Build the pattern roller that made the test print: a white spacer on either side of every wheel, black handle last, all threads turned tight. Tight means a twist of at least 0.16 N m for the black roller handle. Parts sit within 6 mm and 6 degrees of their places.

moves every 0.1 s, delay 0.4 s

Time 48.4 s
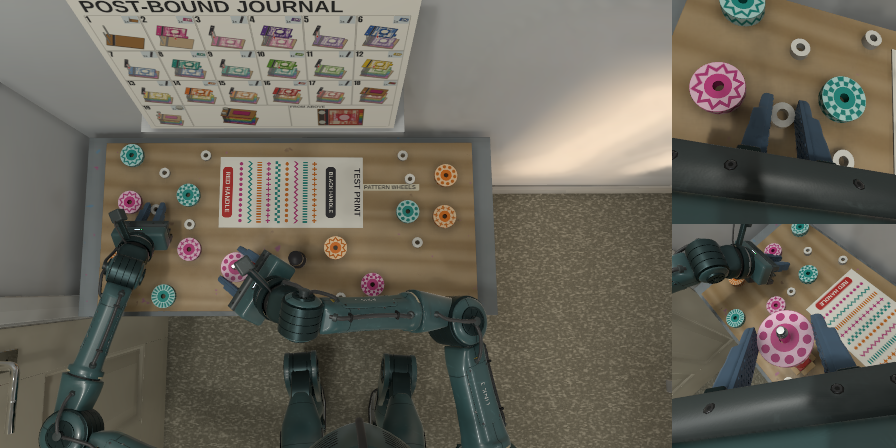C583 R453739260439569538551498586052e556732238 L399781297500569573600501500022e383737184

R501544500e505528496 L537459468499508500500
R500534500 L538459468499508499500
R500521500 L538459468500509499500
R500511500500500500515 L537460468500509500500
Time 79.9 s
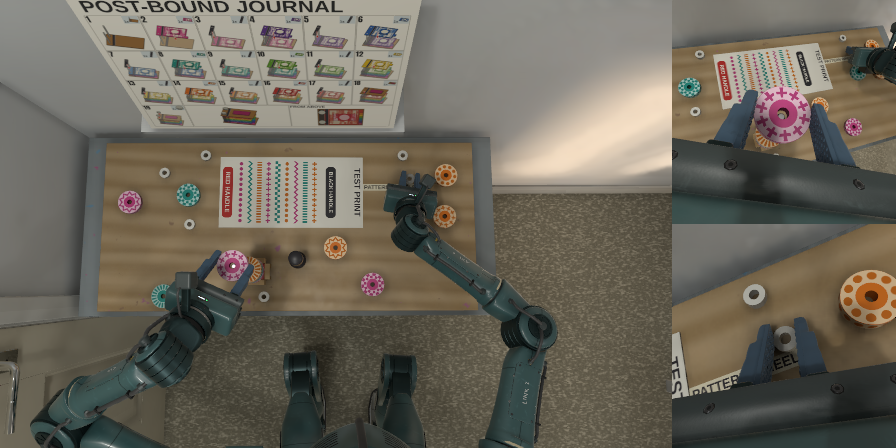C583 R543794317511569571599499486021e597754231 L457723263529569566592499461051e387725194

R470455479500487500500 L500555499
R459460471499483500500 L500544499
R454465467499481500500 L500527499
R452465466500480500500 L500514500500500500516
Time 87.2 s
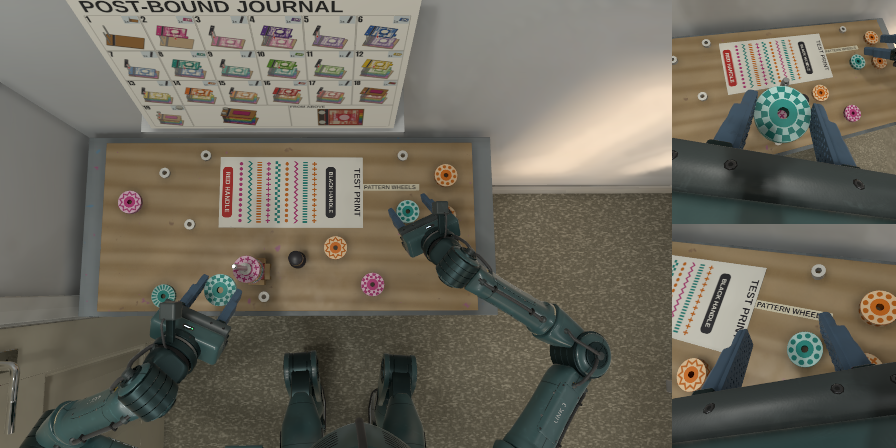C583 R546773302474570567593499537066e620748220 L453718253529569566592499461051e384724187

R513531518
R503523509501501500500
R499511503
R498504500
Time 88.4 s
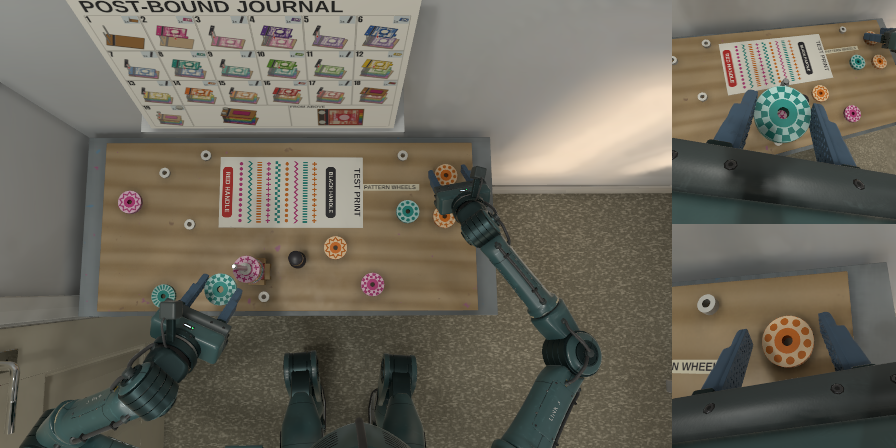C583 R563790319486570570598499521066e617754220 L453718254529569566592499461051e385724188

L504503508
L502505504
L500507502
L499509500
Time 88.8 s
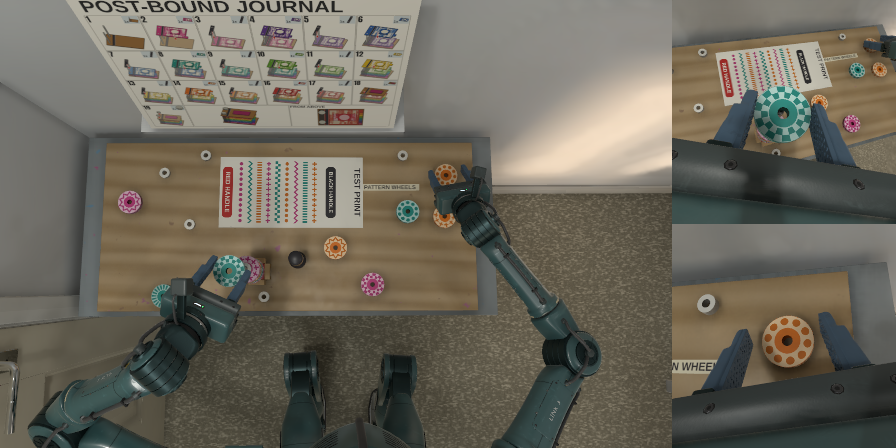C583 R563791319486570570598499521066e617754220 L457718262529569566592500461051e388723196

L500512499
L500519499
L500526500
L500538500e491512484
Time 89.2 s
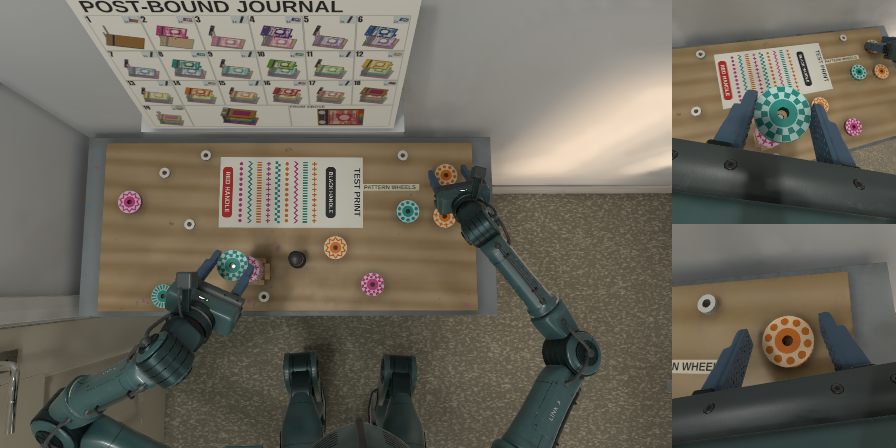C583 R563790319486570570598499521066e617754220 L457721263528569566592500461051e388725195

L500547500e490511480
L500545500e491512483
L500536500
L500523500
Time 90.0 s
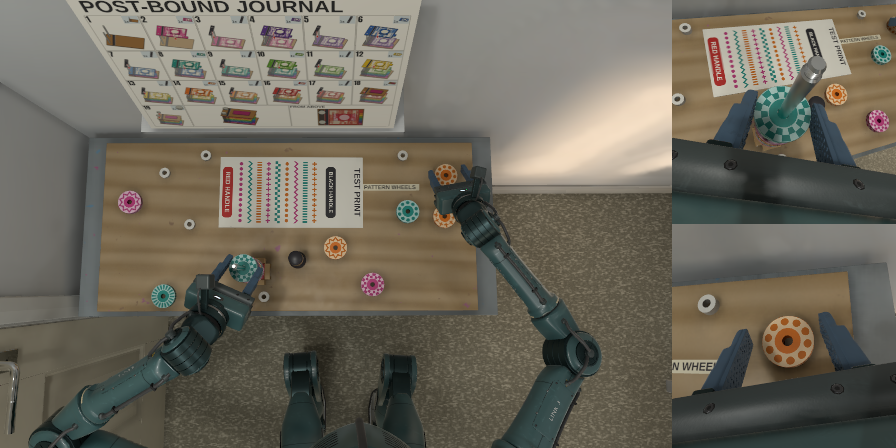C583 R563790319486570570598499521066e617754220 L457748263528569567592500461051e383732186

L498498496
L496498490
L492498483500500500470
L482499476
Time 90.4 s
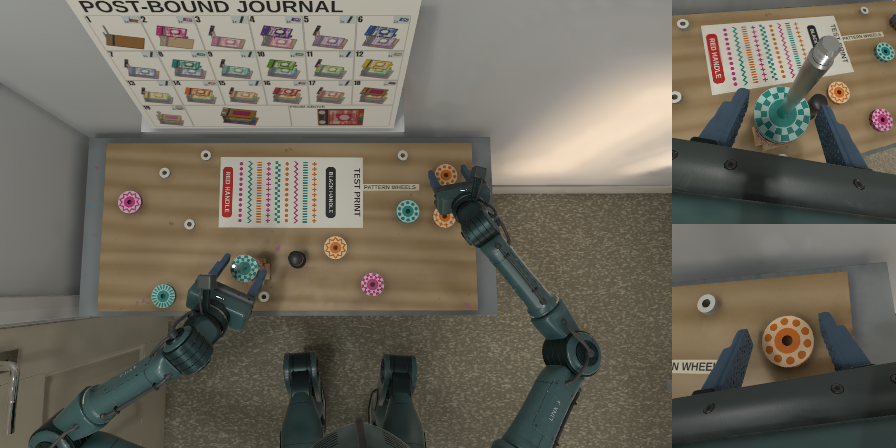C583 R563791319486570570598499521066e617754220 L457748263528569567592500461066e383733185

L473503473500499500500
L462513486500497500500
L455524504500495500500
L451531520500493500500
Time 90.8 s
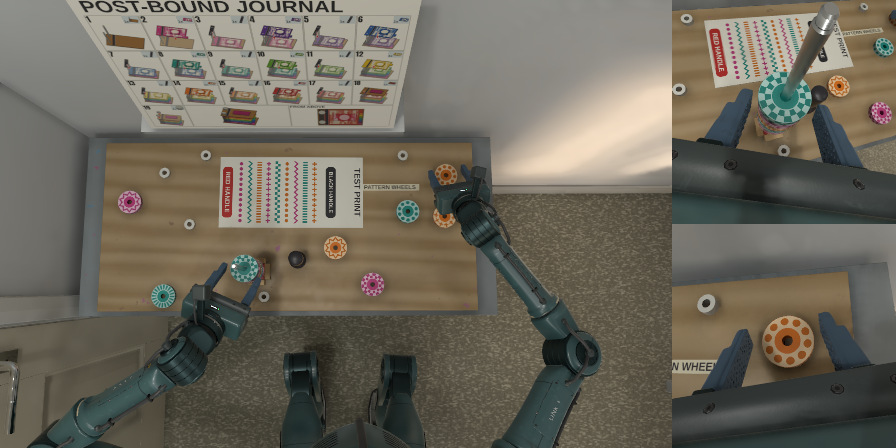C583 R563791319486570570598499521066e617754220 L452748255528569567592500461047e380732176

L453533529500492500500
L459534538500493500500
L466534546500493500500
L474533552500492500500
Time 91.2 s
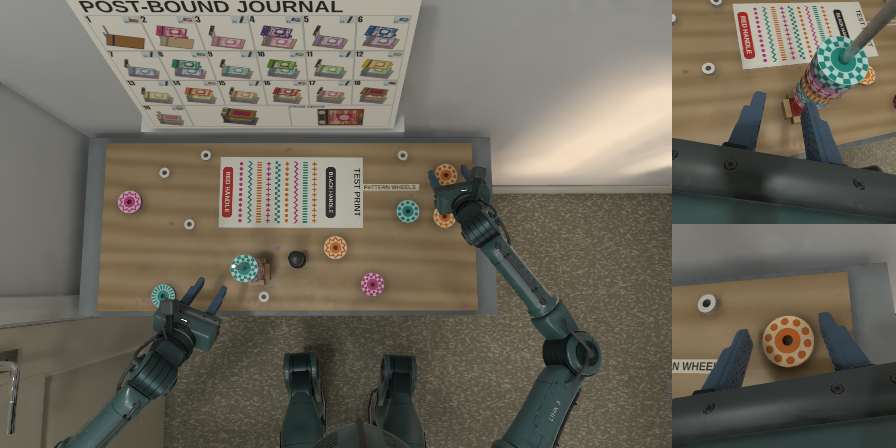C583 R563790319486570570598499521066e617754220 L435756256524569569595500468036e379730158

L481533553500492500500
L487537547500494500500
L492541537500496500500e508514533
L498535523
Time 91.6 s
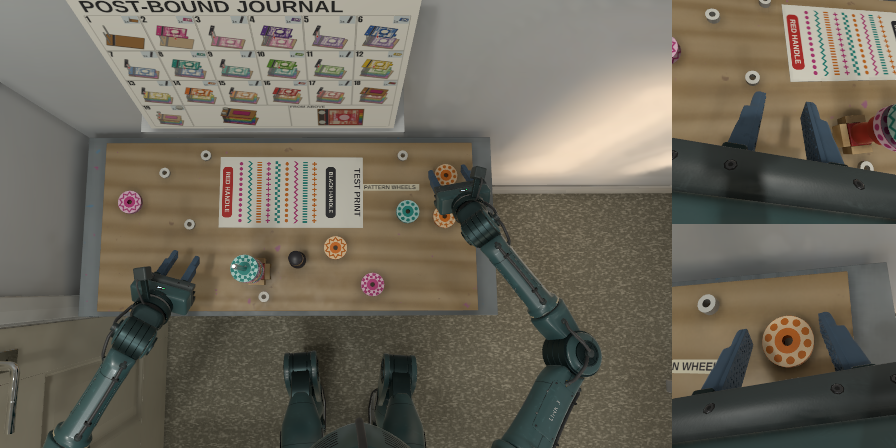C583 R563790319486570570598499521066e617754220 L419772276515569571598500479036e379733167

L501523512
L502512505
hold
hold
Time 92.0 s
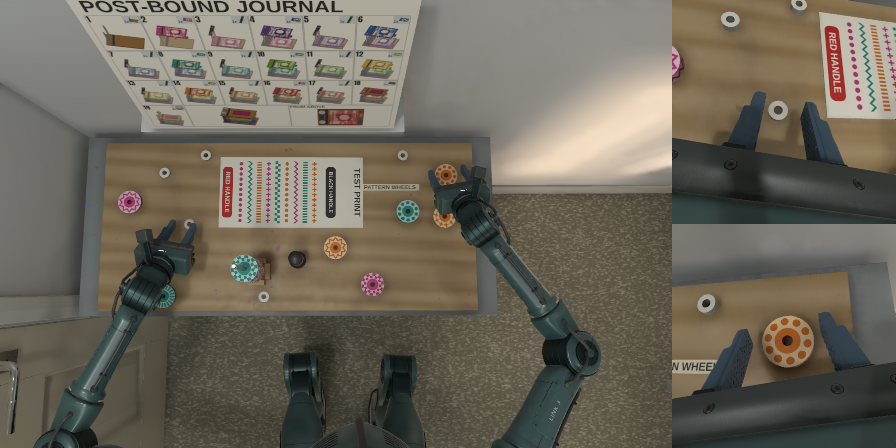C583 R563791319486570570598499521066e617754220 L415787289512569571599500484036e382739180

hold
hold
hold
L501499500
hold
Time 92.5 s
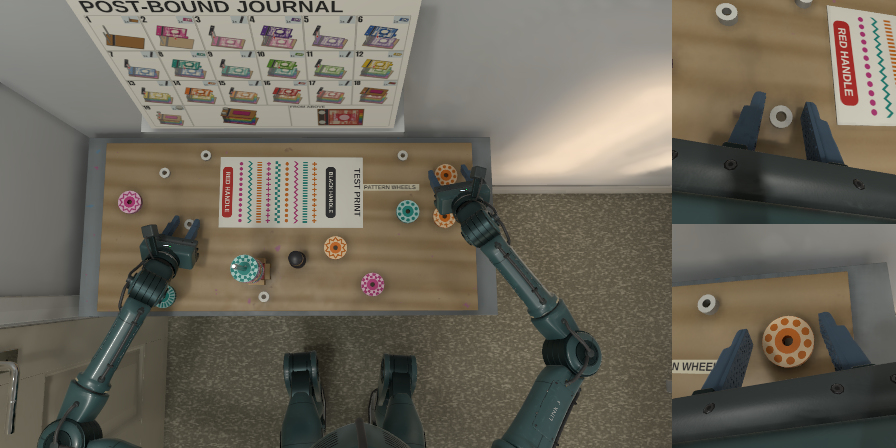C583 R563790319486570570598499521066e617754220 L415789290512569572599500484036e382740182

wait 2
L500505500
L500510499
L500512499
L500509500500500500463
L500505501
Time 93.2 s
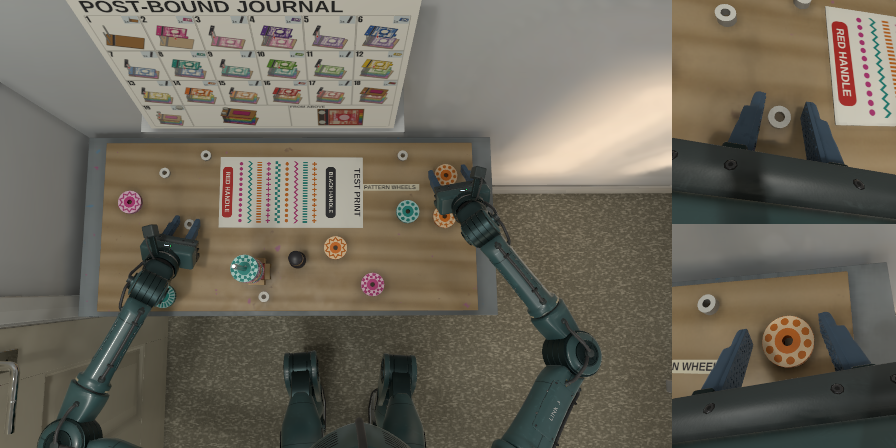C583 R563790319486570570598499521066e617754220 L416789290512569572599500484036e382741182

L500502502
hold
L500500501
hold
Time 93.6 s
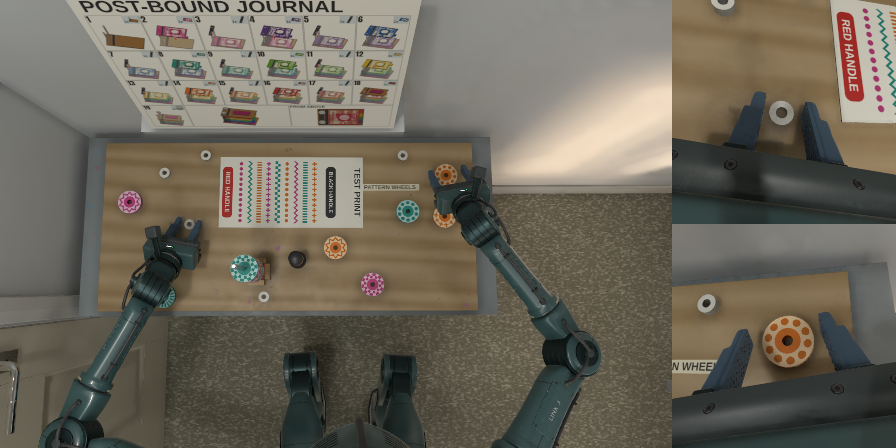C583 R563790319486570570598499521066e617754220 L416793290512569571599500484023e383742182

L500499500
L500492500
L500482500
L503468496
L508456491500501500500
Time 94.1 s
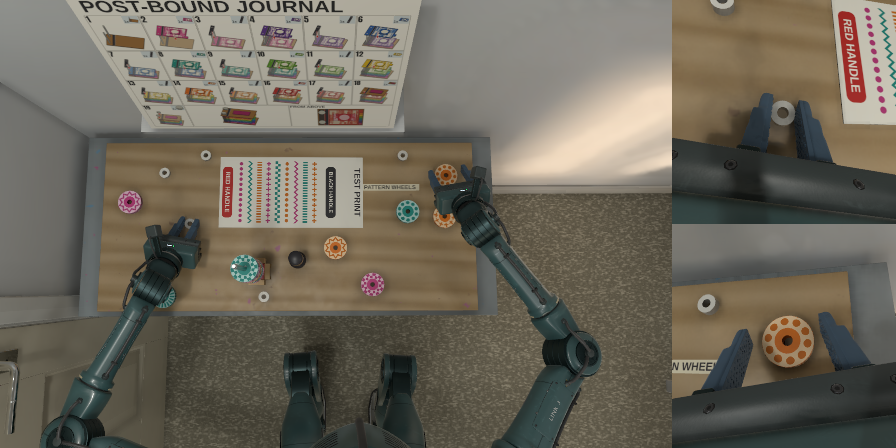C583 R563790319486570570598499521066e617754220 L416793291512569571599500484023e383742183

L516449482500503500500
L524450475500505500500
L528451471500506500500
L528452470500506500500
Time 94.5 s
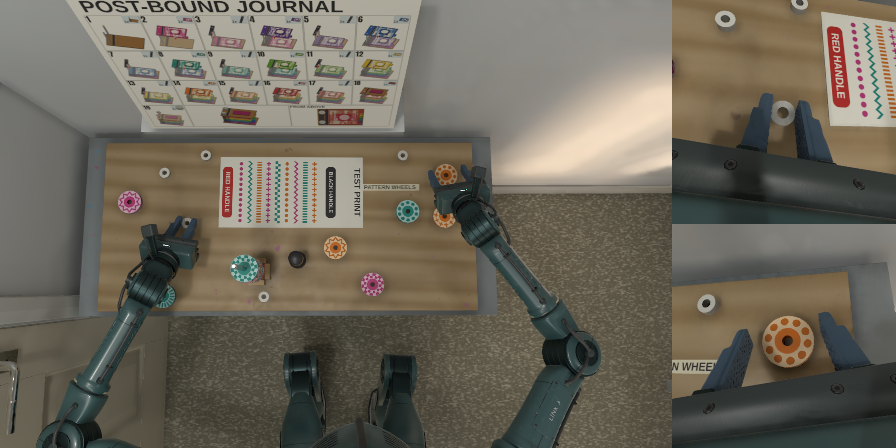C583 R563790319486570570598499521066e617754220 L418778288513569572599500483023e382739180

L528452469500506500500
L529452469499506500500
L529452469499506500500
L529452469500506500500
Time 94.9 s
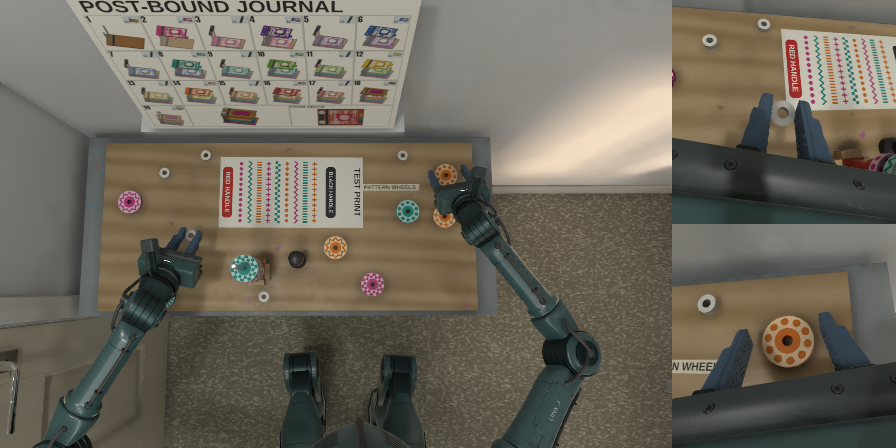C583 R563791319486570570598499521066e617754220 L430757276518568571597500475023e380734175

L529453469500506500500
L529453471500505500500e505486517
L527457477499505499500
L523464485500504499500
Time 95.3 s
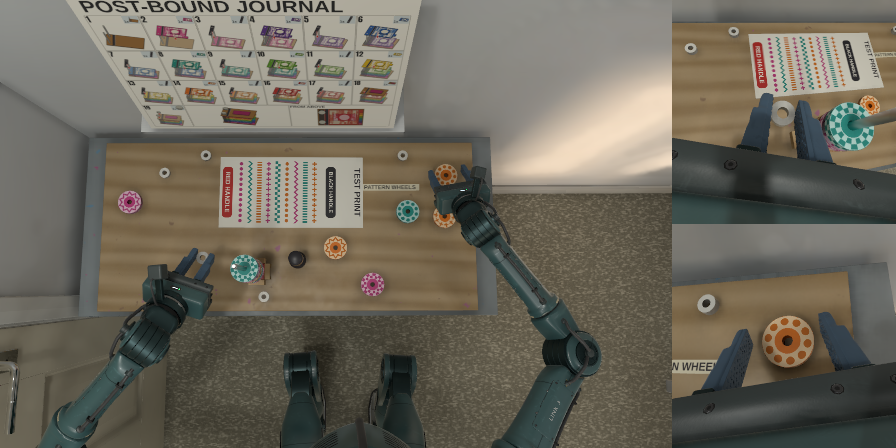C583 R563790319486570570598499521066e617754220 L442737263524569569594500467023e380731176

L517476497500503500500
L511486506
L506494508
hold
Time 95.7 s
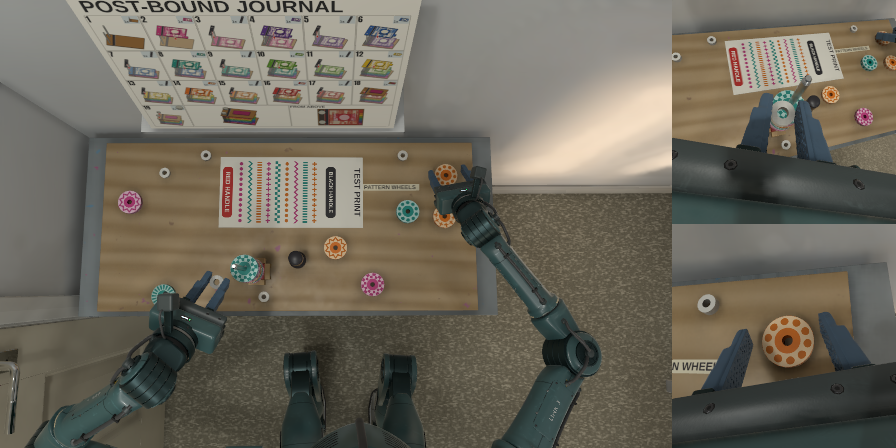C583 R563791319486570570598499521066e617754220 L452720254529568567592500461023e383725185

hold
hold
hold
hold
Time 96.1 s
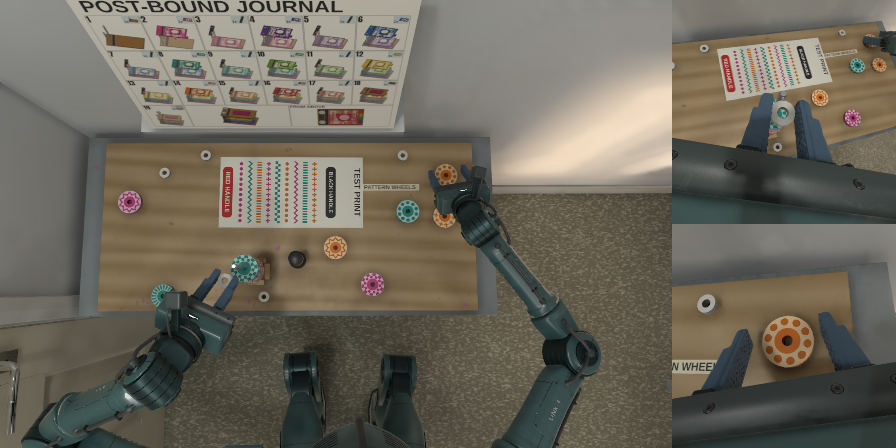C583 R563790319486570570598499521066e617754220 L455718257529569567592500460023e385723190

L499501500
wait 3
R500505500 L503500508
R499510500 L507500515
R499512500 L508501516
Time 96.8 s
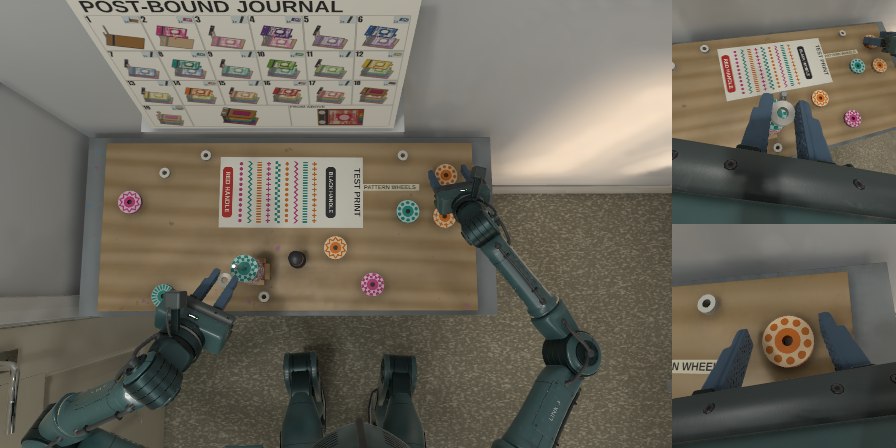C583 R563790319486570570598499521066e617754220 L454718257529569567592500460023e385723190

R500509500500500500460 L505502511
R500505500500500500460 L502505505
R499502501500500500460 L501507502
R499501502499500500460 L500509500
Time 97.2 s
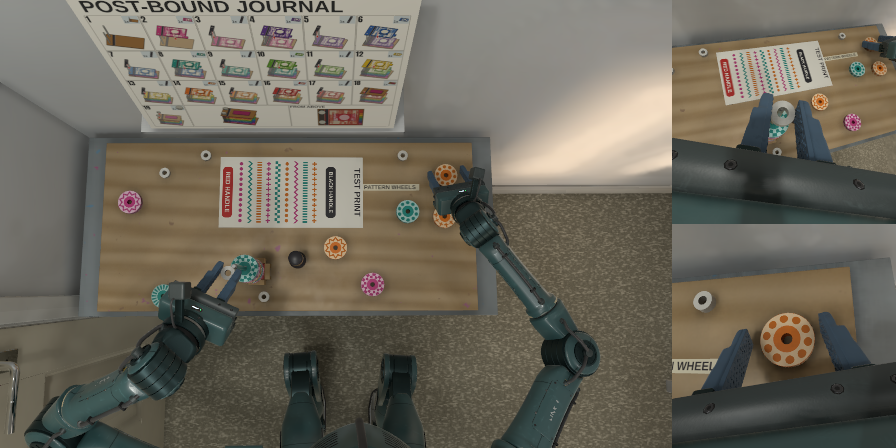C583 R563794319486570570598499521066e617755220 L457718261529569566592500460023e387723194

R500501501499500500490 L500512500
R500501500500500500490 L500518500
R500500500500500500490 L500524500
R500493500 L499534500
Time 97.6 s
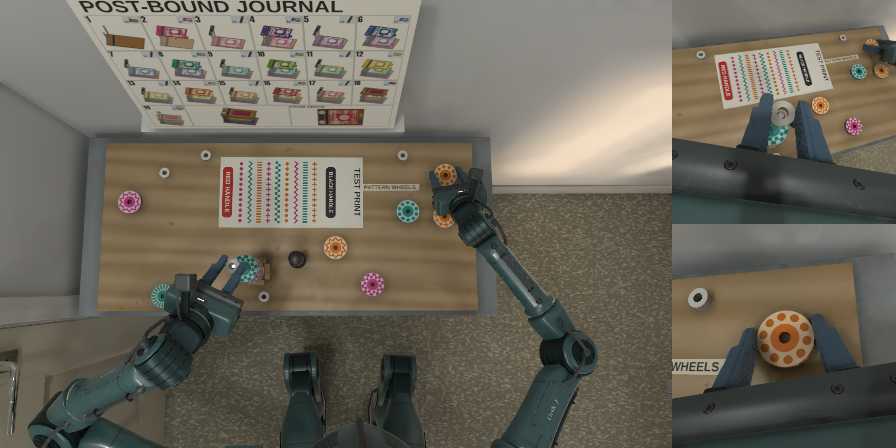C583 R563795320486570570598499521052e616755220 L457721263529569567592500461023e387724194

R499482499 L499542500
R492466495500498500500 L500540500
R482456489500496500500 L500532500
R468457479500492500500 L500520500
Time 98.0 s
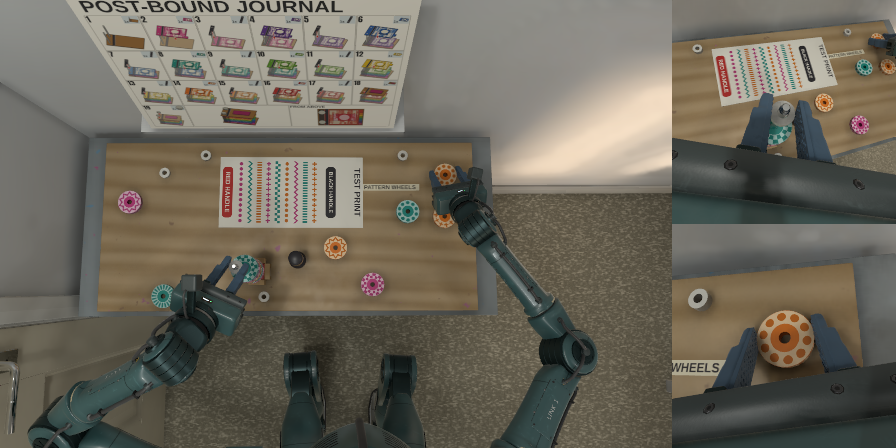C583 R563794320486570570598499521052e616755220 L457731263529569567592500461023e385728190

R456464471500489500500 L500510499500500500514
R450468468500488500500
R449469467500488500500 L500499500
R449469467500487500500 L499498499
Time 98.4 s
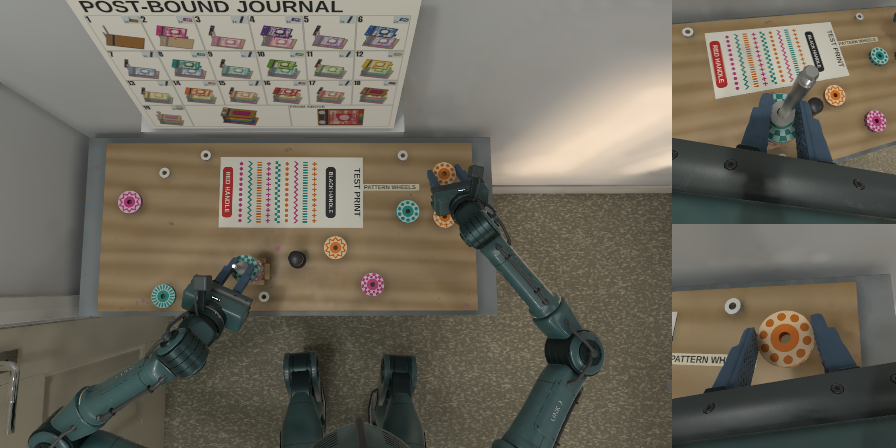C583 R556778315482570569596499526052e617749221 L457745263529569567592500461023e383732186

R449469466500487500500 L498498496
R449469467500488500500 L495498490
R449470467499488500500 L492498484
R449469466499487500500 L484499476500498500500
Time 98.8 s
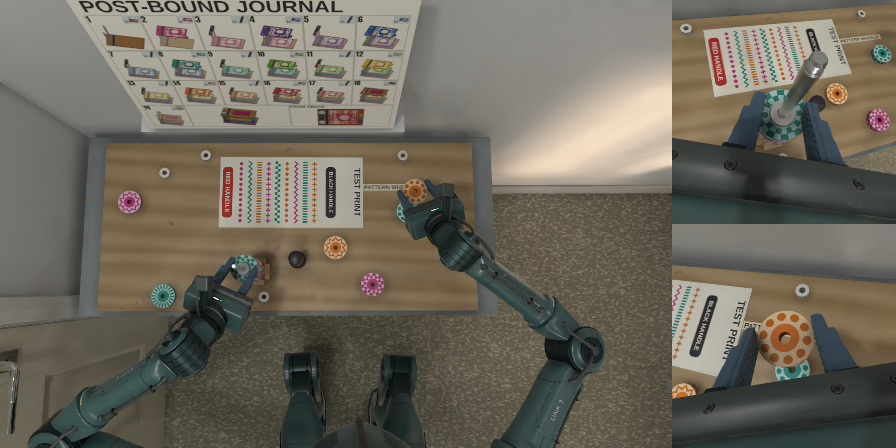C583 R535765300470570565590499543052e614745225 L457745263529569567592500461037e383732185

R450469466500487500500 L474501474499496500500
R450468466500488500500 L462509488499492500500
R450469467500488501500 L454518508500487499500
R450470467500488501500 L448524522500484500500
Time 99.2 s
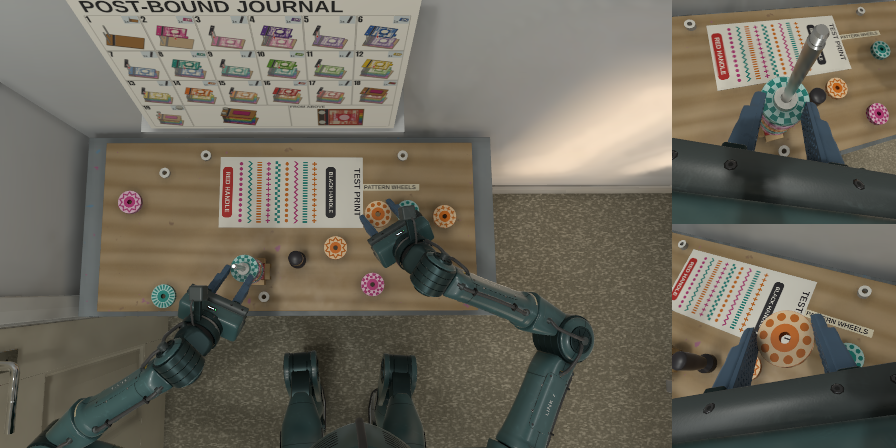C583 R515752286459570558581499559052e605739231 L453745256528569567592500462037e381731177

R451470467500487500500 L447525529500483500500
R450468466500487500500 L452526537500483500500
R450469467500488500500 L461527545500485500500
R452471471500489500500 L475525553500489500500
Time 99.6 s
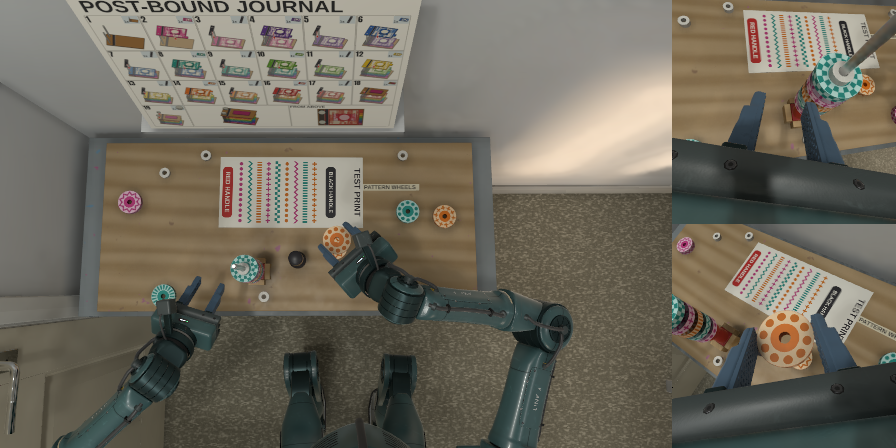C583 R494738271449570550570499572052e591731237 L435751257517569571597500478037e379730162

R456474477500490501500 L488523558500493500500e508512550
R467480489500494501500 L500520562e513511554
R479488500 L508517563501499501500
R490494504500499500500 L513516563
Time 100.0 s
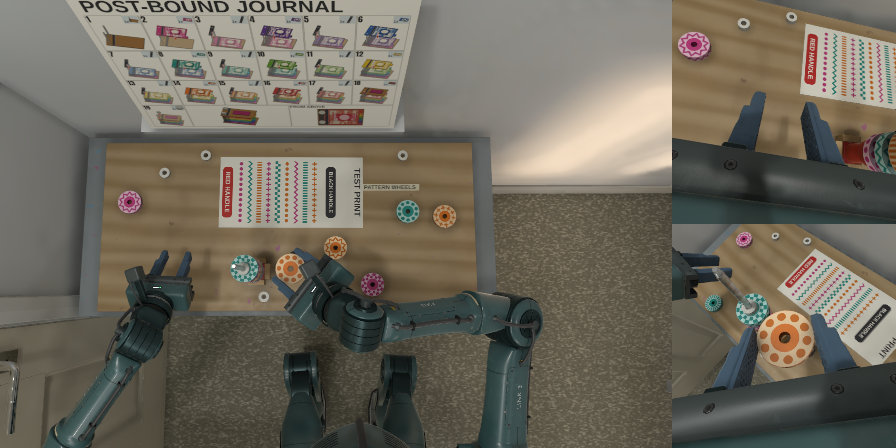C583 R471724255441571540554498584052e573721238 L417763277501569572600499499037e379734170

L513517563
L513517563
L513519561
R500500500 L511526552
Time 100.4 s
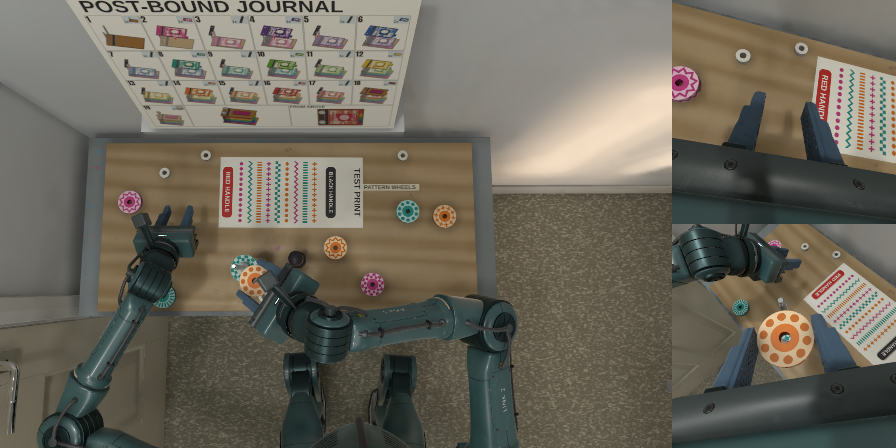C583 R463720254440571537551498586052e563717237 L418770300499569572600500501037e386739193

L509533540
L505530525
L504521513
L502510505
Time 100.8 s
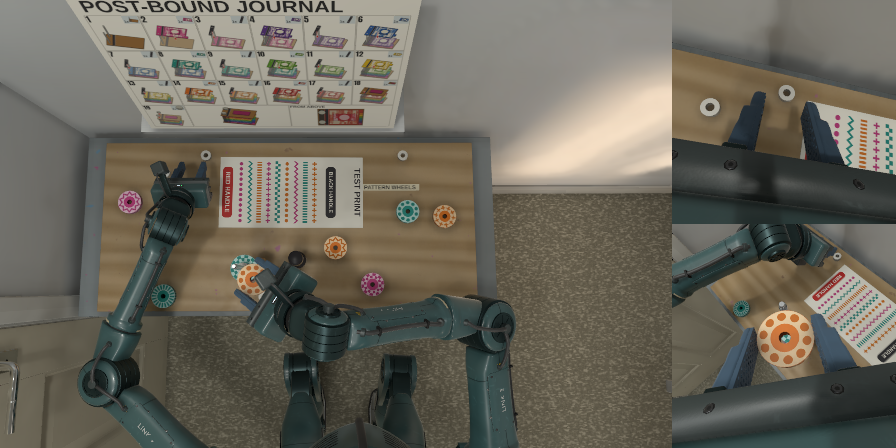C583 R463720254440571537551498586052e563716237 L422779325499569572600500501037e401744213

hold
hold
L502500500
R499500501 L501501500
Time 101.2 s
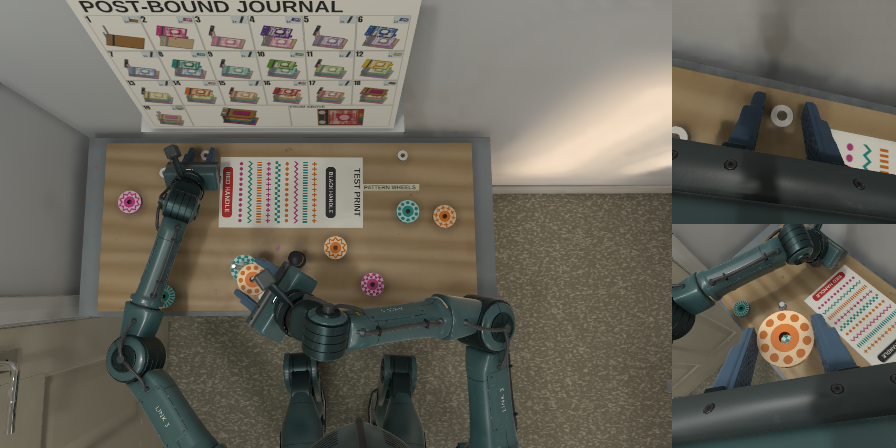C583 R463720254440571537551498586052e563716237 L423789332499569572600500501037e408748218

R492500505 L501505500
R484499510 L501509500
R480500512 L501511500
R481501512 L500509500500500500463
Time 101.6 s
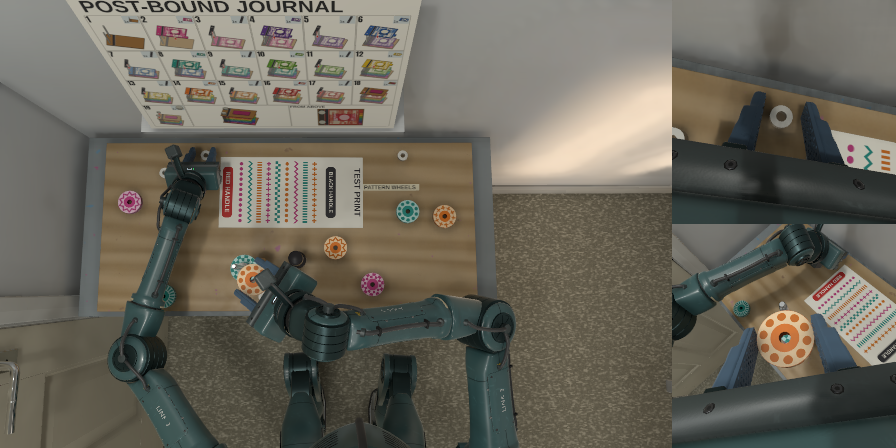C583 R463720254440571537551498586052e563717237 L423789332499569573600500501037e408748218

R486502509 L500505501
R492503505 L500502502
R496505502
R499507501
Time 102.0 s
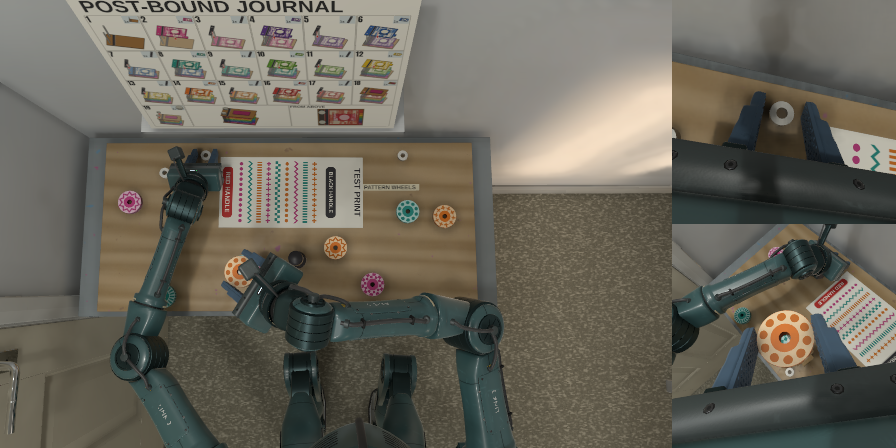C583 R455720259440571537551498586052e556716236 L423793332499569573600500501027e408749218

R500510500
R501512500 L500499500
R500516500 L500492500
R500521500 L501481499
